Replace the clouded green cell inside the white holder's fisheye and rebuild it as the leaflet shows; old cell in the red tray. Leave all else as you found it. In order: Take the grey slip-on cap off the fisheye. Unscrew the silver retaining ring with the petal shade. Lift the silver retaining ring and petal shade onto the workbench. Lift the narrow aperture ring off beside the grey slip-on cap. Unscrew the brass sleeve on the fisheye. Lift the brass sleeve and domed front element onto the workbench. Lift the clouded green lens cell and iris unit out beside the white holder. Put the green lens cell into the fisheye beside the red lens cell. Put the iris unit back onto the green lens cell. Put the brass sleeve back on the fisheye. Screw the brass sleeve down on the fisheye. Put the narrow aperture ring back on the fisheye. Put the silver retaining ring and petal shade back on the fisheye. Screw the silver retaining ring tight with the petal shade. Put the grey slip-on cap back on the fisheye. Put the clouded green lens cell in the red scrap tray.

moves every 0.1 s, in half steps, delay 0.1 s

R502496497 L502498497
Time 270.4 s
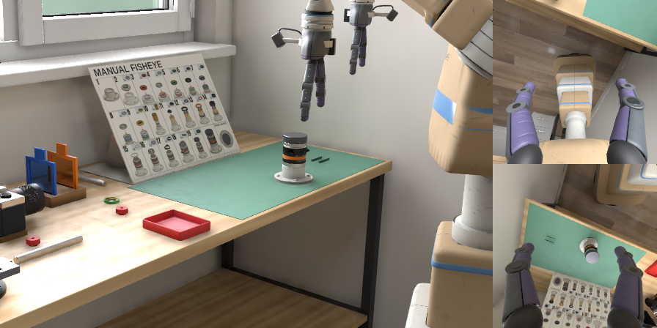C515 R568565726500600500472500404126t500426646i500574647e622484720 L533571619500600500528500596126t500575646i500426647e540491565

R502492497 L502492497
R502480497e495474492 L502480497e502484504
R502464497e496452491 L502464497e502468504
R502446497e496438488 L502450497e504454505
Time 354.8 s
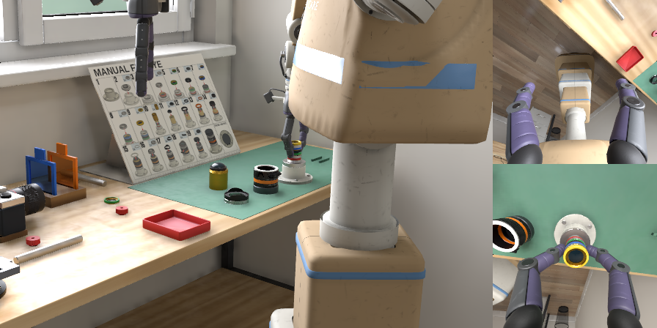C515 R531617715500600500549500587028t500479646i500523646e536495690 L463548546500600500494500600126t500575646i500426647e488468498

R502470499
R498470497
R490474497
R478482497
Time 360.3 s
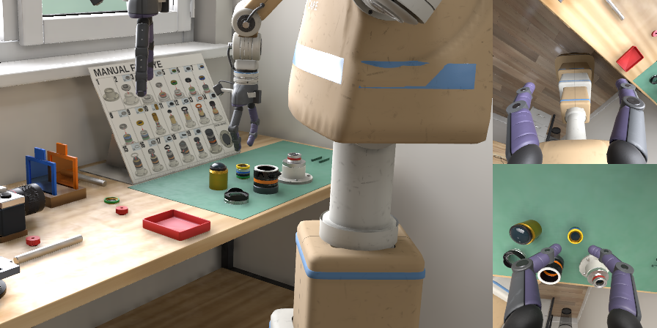C515 R500613714500600500549500587043t500470646i500529646e531501690 L463548546500600500494500600126t500575646i500426647e488468498

Rt500468502i500535502
Rt500464498i500537498
Ri500525496
Rt500486497
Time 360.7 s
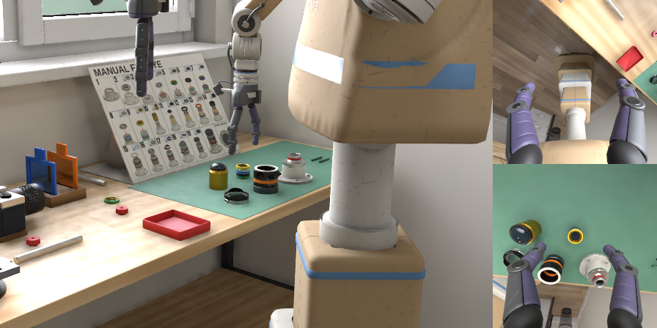C515 R500613714500600500549500587107t500438649i500562650e531501690 L463548546500600500494500600126t500575646i500426647e488468498

hold
Rt500498499
Rt500501500
R503494498e503508500 L503504498e501508507
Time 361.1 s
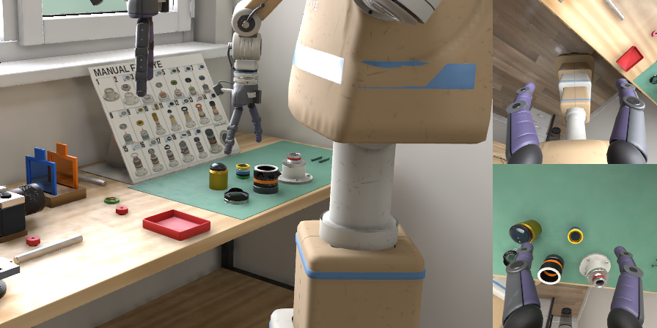C515 R500613714500600500549500587126t500424646i500573647e531501690 L463548546500600500494500600126t500575646i500426647e488468498

Re504508499 L503514498e501518507
Re503508500 L503520498e501524507
R503498498e502510499 L503518498e502522506
L503510498e502514506
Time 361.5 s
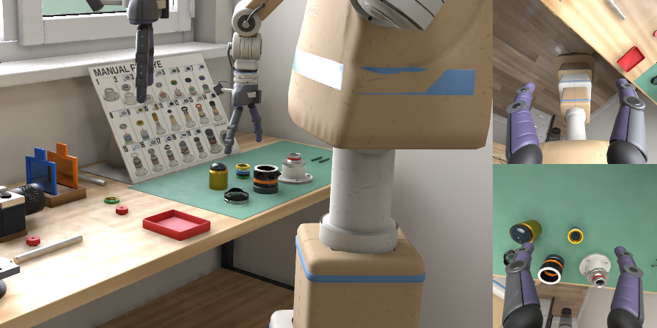C515 R500613714500600500549500587126t500425646i500573647e532502690 L463551546500600500494500600126t500575646i500426647e488471498

hold
hold
hold
hold
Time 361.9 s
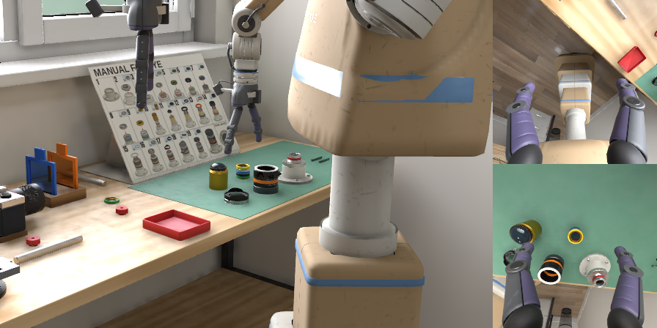C515 R500613714500600500549500587126t500425646i500573647e532502690 L463553546500600500494500600126t500575646i500426647e488472498

R503488498501502502500t500512500i500488500
R502476496501504502500
R497460492500506500500t500510499i500489499
R490452487500510500500t500507499i500490499
R477454477500512500500t500506500i500489500
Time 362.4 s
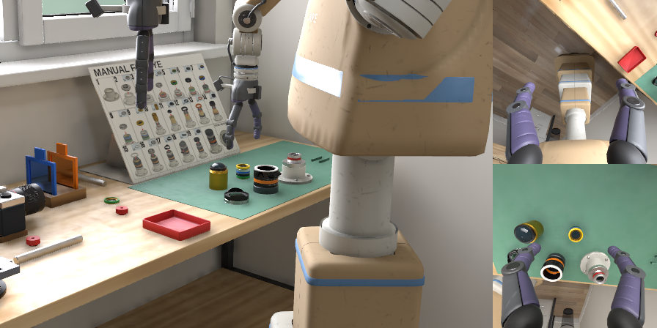C515 R500609714500600500551500586107t500437646i500561647e533498690 L463553546500600500494500600126t500575646i500426647e488472498

R463464468500512500500t500506500i500488500
R445480454498512501500t500506500i500487498
R429492441498514501500t500507500i500488494
R420498433500516500500t500508500i500487487
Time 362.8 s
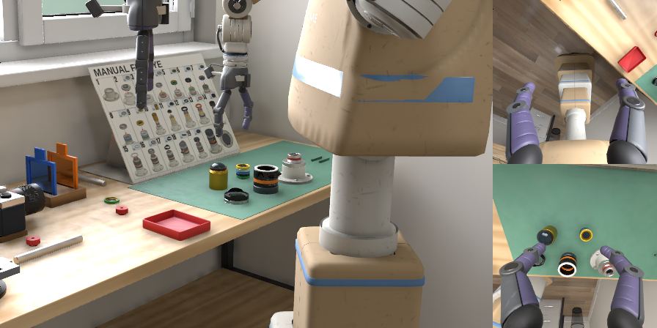C515 R492602708499600500559500581085t500445646i500547646e532497690 L463553546500600500494500600126t500575646i500426647e488472498

R419498431500516500500t500508499i500488486
R432496439499514498500t500508496i500491490e455610487
R444496447499512498500t500508492i500497496e451566482
R448496452500510500500t500509489i500498499e444524483
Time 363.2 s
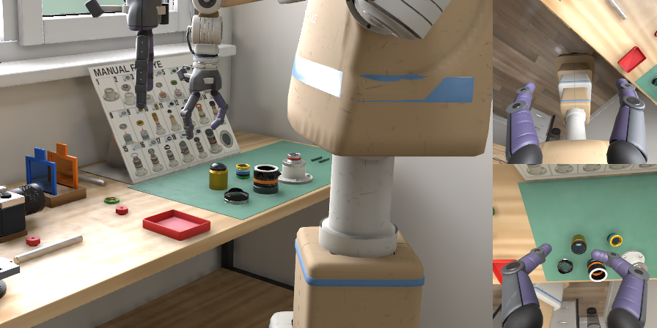C515 R475603695499600500567501574058t500456645i500531631e526516689 L462553546500600500494500600126t500575646i500426647e488472498

R442498448500510500500t500512490e436510479
R427498438500514500500t500507500i500495499e417504471
R413494430503516500500t500497504i500499500e408504460
R411492430503516500500t500498498i500501500e404500451
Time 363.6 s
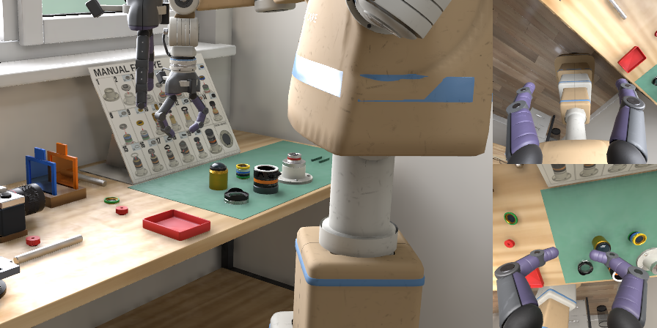C515 R462603684500600499573500568043t500469634i500528630e513520685 L463553546500600500494500600126t500575646i500426647e488472498

R414494428501516502500t500502493e406500444
R414496428501516502500t500505493e407490435
R421502434501516502500t500499500i500499500e416488431
R430508443501516502500t500500501i500495499e424492428
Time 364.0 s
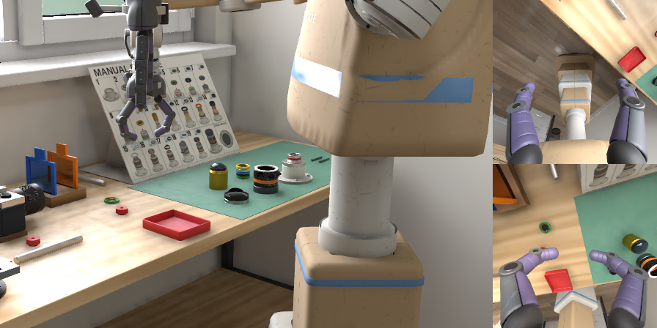C515 R444603670500600500581500559044t500469631i500529630e494519674 L462553546500600500494500600126t500575646i500426647e488472498

R447524455500514500500t500502499i500500501e441502430
R463540465501514502500t500502498i500498499e452510438
R477558480501514502500t500502499i500503501
R489576489500514503500i500502500
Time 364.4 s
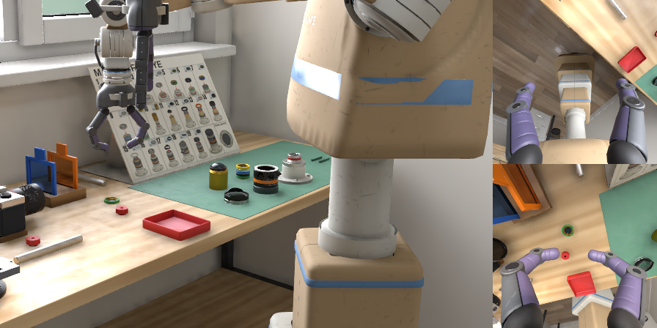C515 R431608661501600501587499550041t500470630i500527630e481518661 L462553546500600500494500600126t500575646i500426647e488472498

R499582493500514503500
R505576496501512502500
R506556498501510502500
R505536496
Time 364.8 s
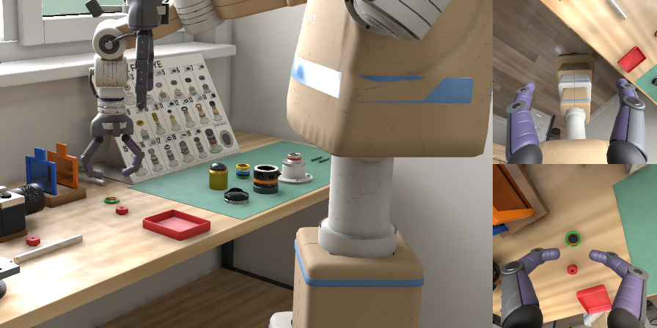C515 R429624660500600500591500541042t500470630i500529631e477529649 L463553546500600500494500600126t500575646i500426647e488472498

R503516498
hold
hold
R508496497
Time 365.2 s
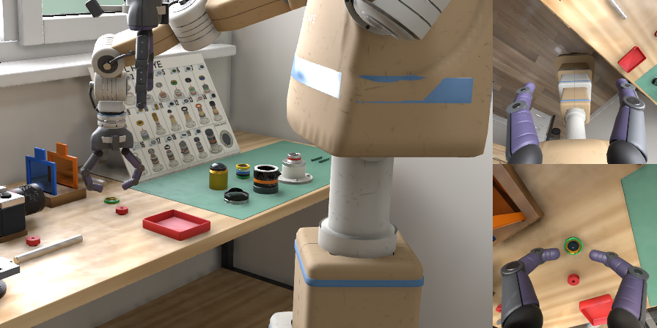C515 R429630660500600500592500539042t500470630i500529631e475534642 L463553546500600500494500600126t500575646i500426647e488472498

hold
hold
R506500495500502500500
R505504494
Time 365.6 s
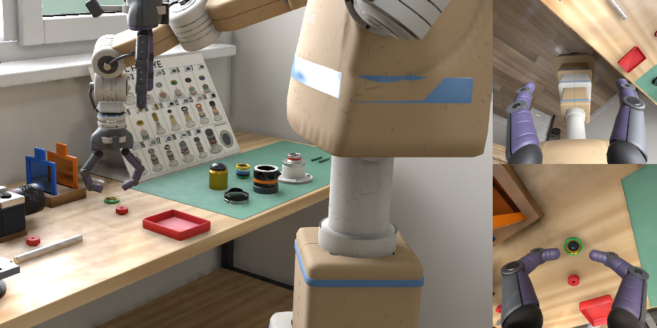C515 R429630660500600500592500539042t500470630i500529631e475534642 L463553546500600500494500600126t500575646i500426647e488472498

R505512494
R504518495
R505518496
R505510496
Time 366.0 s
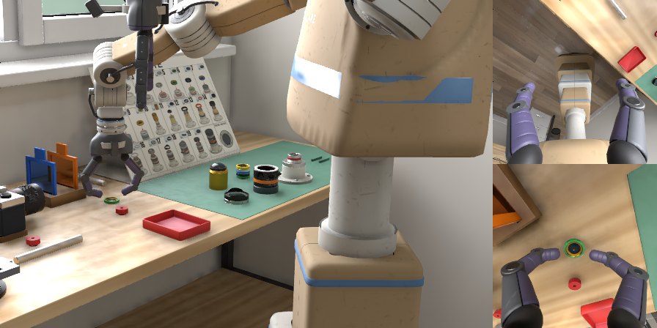C515 R429634659500600500592500538042t500470630i500529631e475537638 L463553546500600500494500600126t500575646i500426647e488472498

hold
hold
hold
Rt500506499i500494500
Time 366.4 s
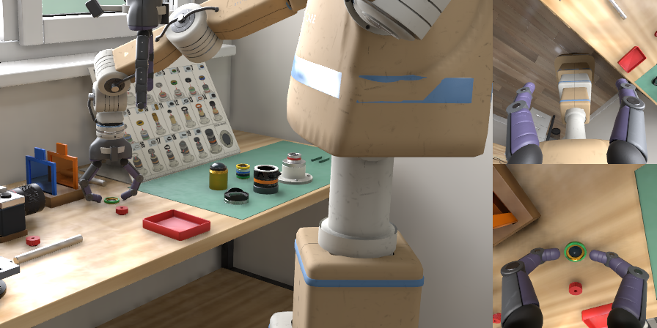C515 R428636659500600500592500538042t500470630i500529631e476539637 L463553546500600500494500600126t500575646i500426647e488472498

Ri500489500
Rt500505500i500493500
Ri500495500
Rt500498500i500499499
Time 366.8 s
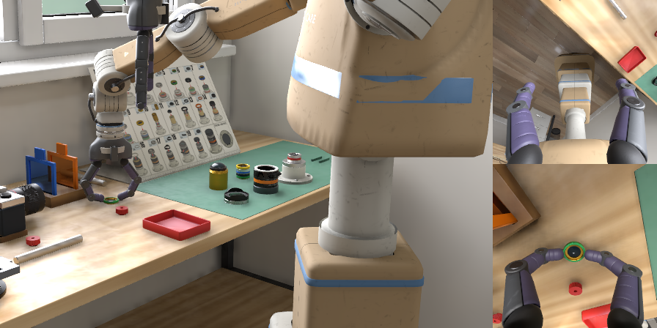C515 R428635659500600500592500538029t500476630i500522631e476539637 L463553546500600500494500600126t500575646i500426647e488472498

R508496497t500500499i500495498
hold
Rt500503499i500494498
hold
Rt500504499i500495499
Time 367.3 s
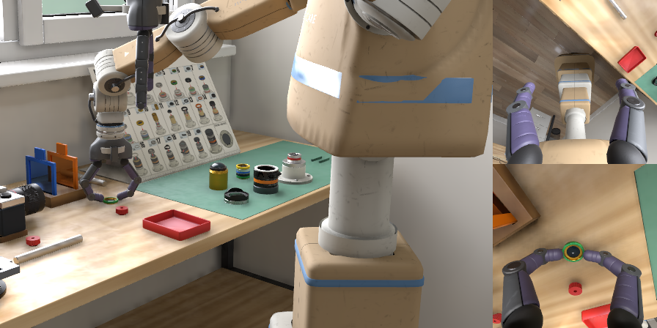C515 R428636659500600500592500538028t500475629i500520630e476539637 L463553546500600500494500600126t500575646i500426647e488472498

hold
R508494497 L503496498
R506486498e499474521 L503488498e500494503
R506474498e499452531 L503478498e500482503
R509468498e500450523 L503472498e500474503
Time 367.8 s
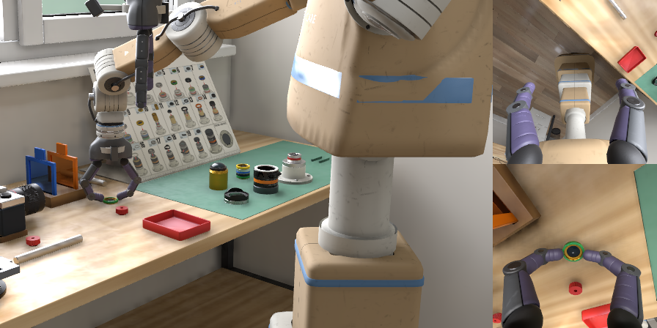C515 R428635659500600500592500538028t500475630i500520630e476537639 L463552546500600500494500600126t500575646i500426647e488472498

R508474497 L505478496
hold
hold
hold
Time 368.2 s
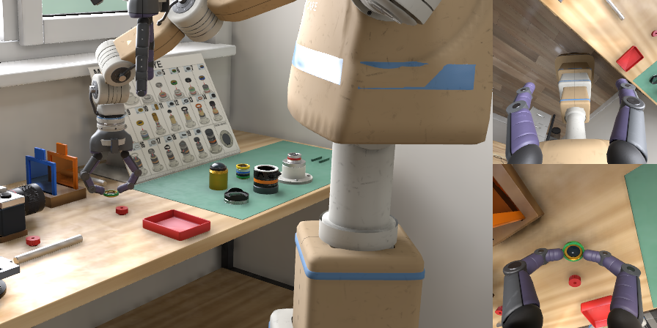C515 R429631659500600500592500538028t500475630i500520631e476529643 L463548546500600500494500600126t500575646i500426647e489468498

R506494498 L503498498
hold
R506492498
R506488498
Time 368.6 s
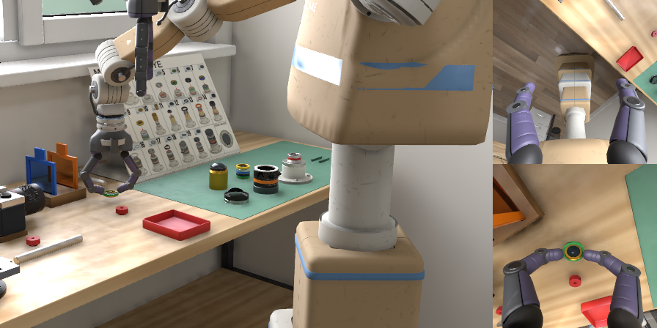C515 R429631659500600500592500538028t500476630i500520631e476529643 L463548546500600500494500600126t500575646i500426647e489468498

R506480498
R506472498
R505464496e501478512
R506452498e502472519
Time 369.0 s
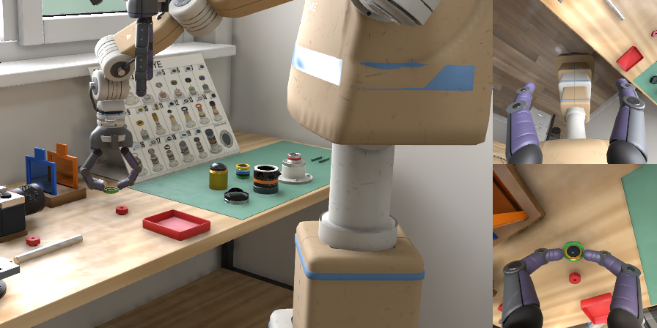C515 R429628659500600500592500538028t500476630i500520631e475526646 L463548546500600500494500600126t500575646i500426647e489468498

R506440498e504460525
R508428497e502452529
R510424500
R515430503
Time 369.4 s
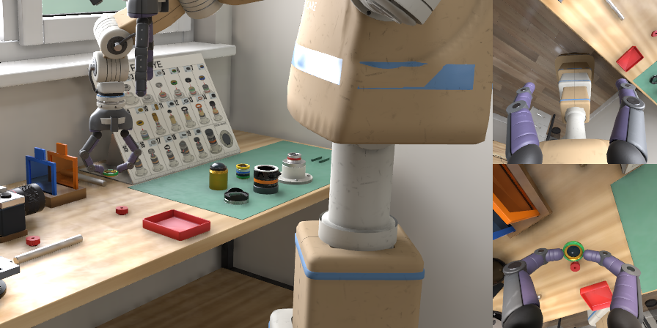C515 R429617659499600501592501538028t500476630i500520631e476517653 L463548546500600500494500600126t500575646i500426647e489468498

R523440507
R531452511
R541464517
R551472524
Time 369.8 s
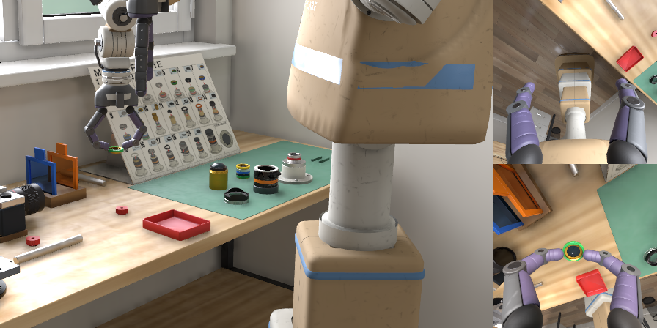C515 R432606661499600501592501538028t500476630i500520631e481508661 L463548546500600500494500600126t500575646i500426647e488468498

R559482528
R567490531
R570496535
R574496536
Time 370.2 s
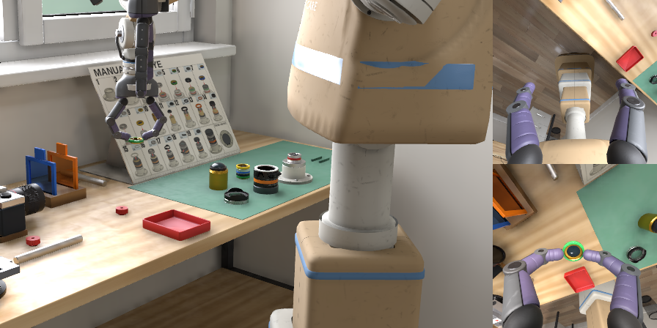C515 R443602667499600501592500538028t500476630i500520631e491504672 L463548546500600500494500600126t500575646i500426647e488468498

R574498536
R573496535
R574496537t500503499i500494497
R574496536
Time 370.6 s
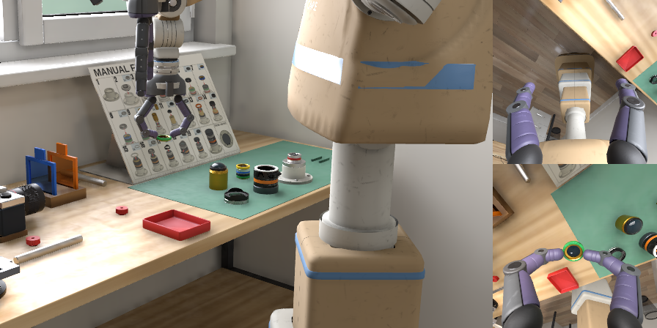C515 R458602675499600500592500538028t500476630i500520631e504504682 L463548546500600500494500600126t500575646i500426647e488468498

R571498536
R572498538
R574496536
R573496535
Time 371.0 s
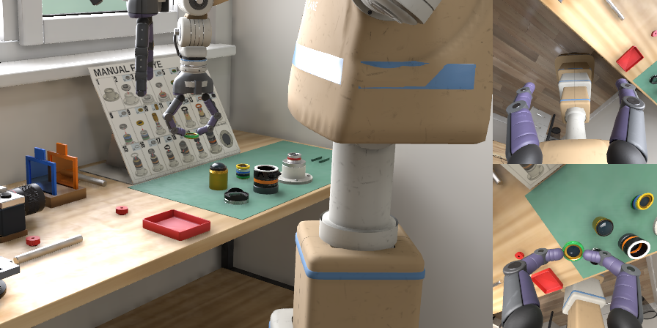C515 R473602683499600500592500538028t500475630i500519630e520506688 L463548546500600500494500600126t500575646i500426647e488468498

R574496536
R571496536
R572496538
R573498535
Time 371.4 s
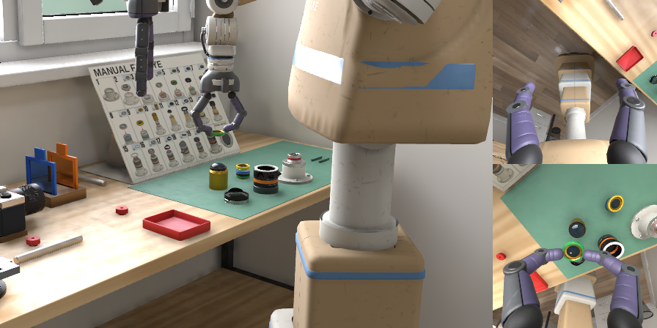C515 R487602691499600500592500538028t500475630i500519630e535508691 L463548546500600500494500600126t500575646i500426647e488468498

R574498536
R573498535
R572496538
R572496538
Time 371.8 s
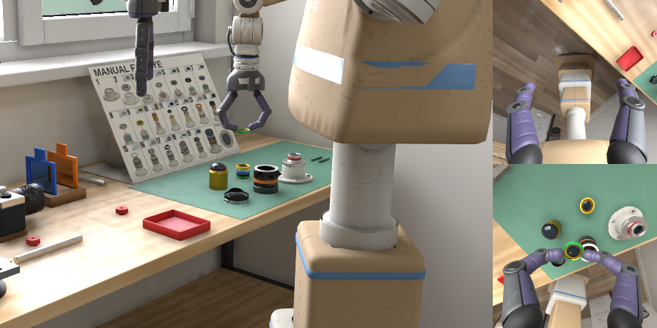C515 R502602699500600500592500538028t500475630i500519630e550509690 L463548546500600500494500600126t500575646i500426647e488468498

R572496538
R574496536
R570498535
R566502533
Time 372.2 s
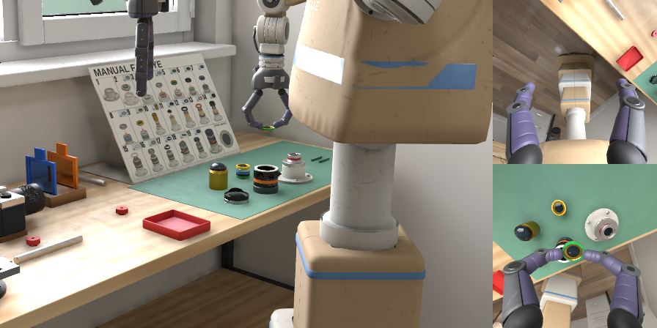C515 R517602707500600500592500538028t500475630i500519630e561508688 L463548546500600500494500600126t500575646i500426647e488468498

R558508529
R548516523
R538526516
R530536512
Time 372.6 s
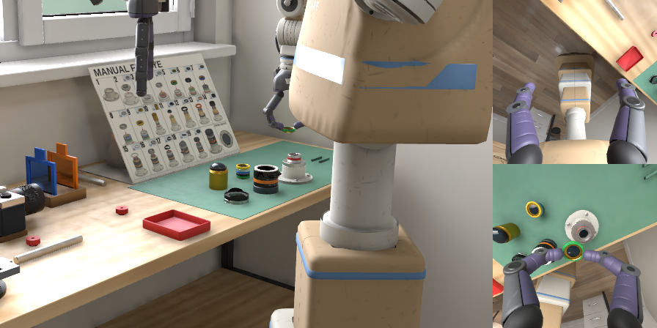C515 R528604713500600500592500538028t500475630i500519630e566507686 L463548546500600500494500600126t500575646i500426647e488468498

R519542508e490524503
R511540504
R506532501
R504520499
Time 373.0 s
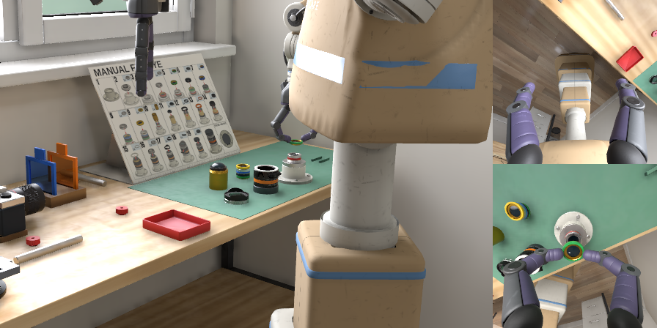C515 R532613716500600500592500538028t500475630i500519630e565510686 L463548546500600500494500600126t500575646i500426647e488468498

R500508497
hold
hold
R503496498
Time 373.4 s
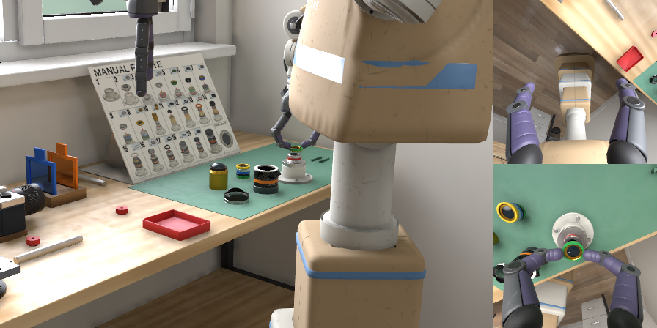C515 R533616716500600500592500538028t500475630i500519630e564511686 L463548546500600500494500600126t500575646i500426647e488468498

hold
R503498498
R502502499
R499504498
R499506498
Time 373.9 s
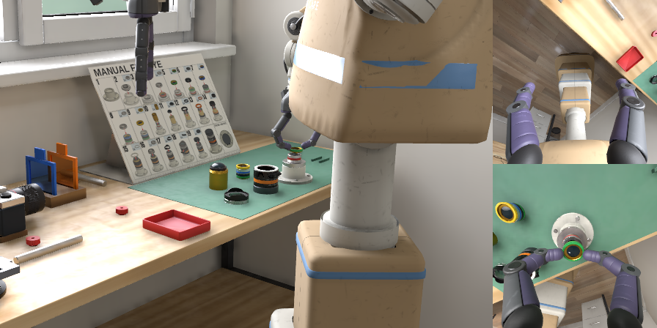C515 R533617716500600500592500538028t500475630i500519630e564512686 L463548546500600500494500600126t500575646i500426647e488468498

R499506498
R502506499
R503502498t500502499i500497499
Rt500501500i500499500
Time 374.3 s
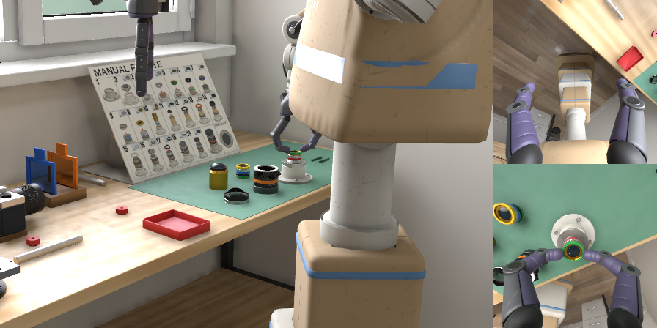C515 R532619716500600500592500538028t500475630i500519630e562513687 L463548546500600500494500600126t500575646i500426647e488468498

Rt500498500i500502500
Rt500495500i500505500
R502498499t500493500i500510500
Rt500496500i500508500
Rt500499500
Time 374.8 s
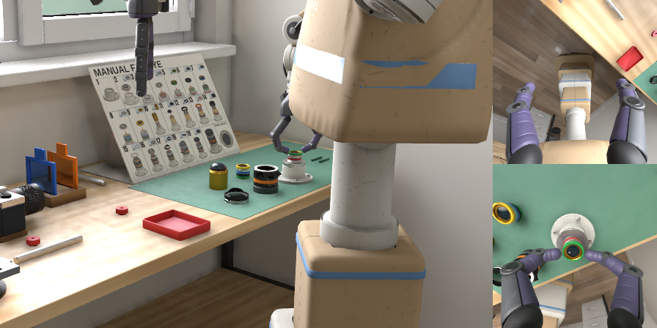C515 R532619716500600500592500538037t500471630i500524631e562513687 L463548546500600500494500600126t500575646i500426647e488468498

Rt500501500
hold
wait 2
R502490496
R500484497
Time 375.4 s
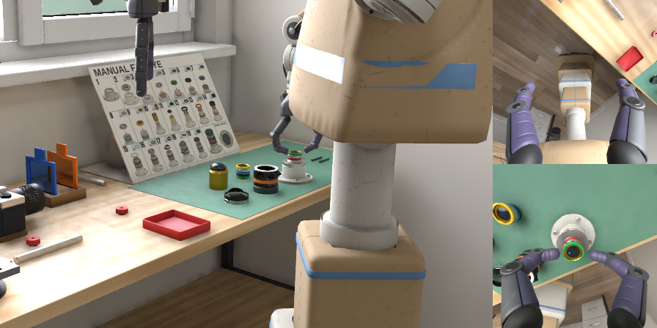C515 R532619716500600500592500538042t500470630i500529631e562513687 L463548546500600500494500600126t500575646i500426647e488468498

R503476498
R503472498
R502474499
R502480499
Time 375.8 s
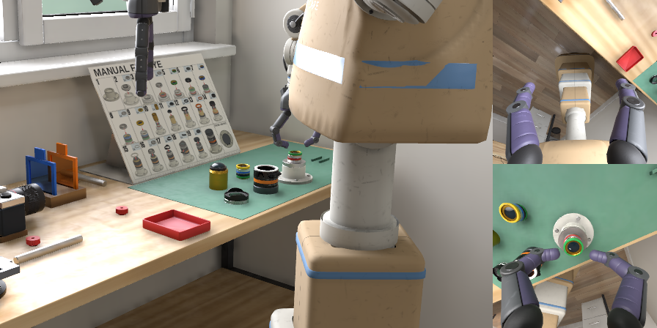C515 R532615716500600501592500538042t500470630i500529631e564511686 L463548546500600500494500600126t500575646i500426647e488468498

hold
hold
hold
Rt500499502i500502502
Rt500490510i500511510
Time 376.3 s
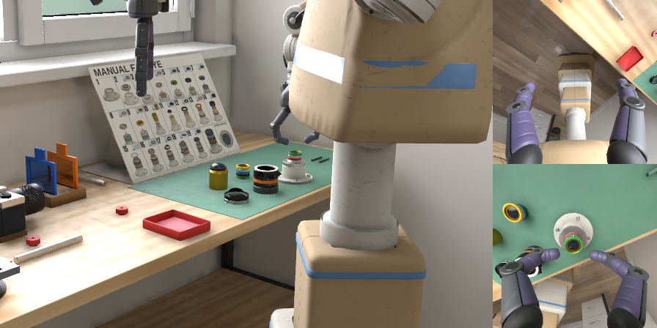C515 R532614716500600500592500538042t500470630i500529631e564510686 L463548546500600500494500600126t500575646i500426647e488468498

Rt500474516i500527516
Rt500465513i500533513
Rt500471506i500528507
Rt500482500i500519501
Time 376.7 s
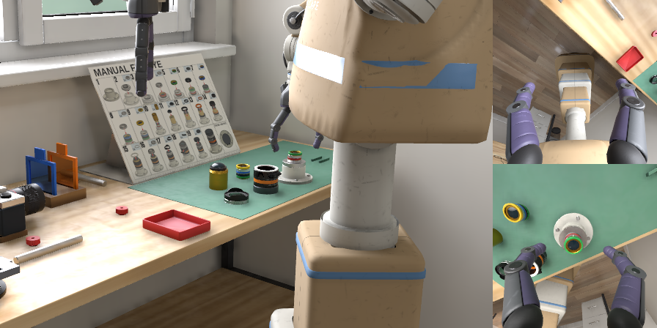C515 R532614716500600500592500538105t500439647i500560647e564510686 L463548546500600500494500600126t500575646i500426647e488468498

Rt500491499i500510499
hold
hold
R500492497t500512500i500489500
R495488496i500488500
